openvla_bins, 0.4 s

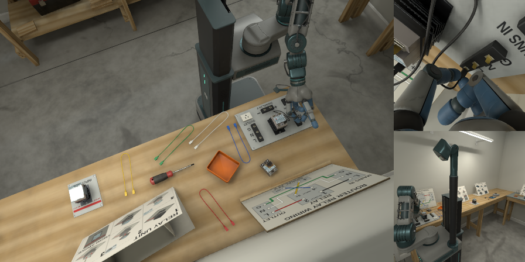R 454 -53 1160, 22 89 39, 97 -25 3, 1, tips 0 -9 156, -24 0 98, 0 10 155, -126 0 136. Base. Camera 1996, -7 -38 -92

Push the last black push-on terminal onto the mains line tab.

129 133 138 128 128 128 0 128 122 134 128 128 128 128 128 128 128 128 128 128 128 128
